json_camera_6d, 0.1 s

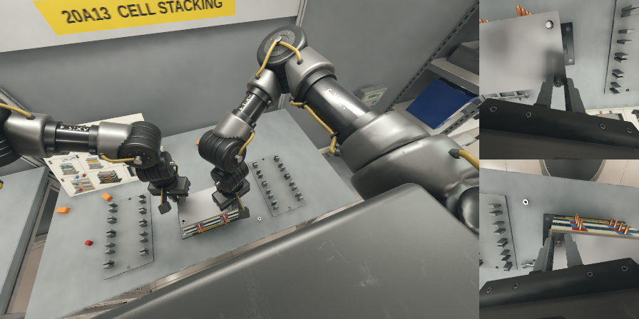R -24 156 603, 0 59 81, -78 50 -37, 20. L -215 139 615, 0 58 81, -100 -2 2, 20. Base. Camera 1600, 0 -59 -81
{"right": {"position": [-0.024, 0.156, 0.603], "rotation": [0.625, 0.631, -0.460, -0.781, 0.505, -0.368], "gripper": 0.020}, "left": {"position": [-0.215, 0.139, 0.615], "rotation": [-0.024, 0.813, -0.582, -1.000, -0.017, 0.017], "gripper": 0.020}, "base": [0.000, 0.000, 0.000]}

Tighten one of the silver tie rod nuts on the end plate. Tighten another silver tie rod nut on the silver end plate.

{"right": {"position": [-0.025, 0.156, 0.603], "rotation": [0.931, 0.293, -0.216, -0.364, 0.753, -0.548], "gripper": 0.020}, "left": {"position": [-0.215, 0.140, 0.615], "rotation": [0.471, 0.717, -0.513, -0.882, 0.384, -0.274], "gripper": 0.020}, "base": [0.000, 0.000, 0.000]}
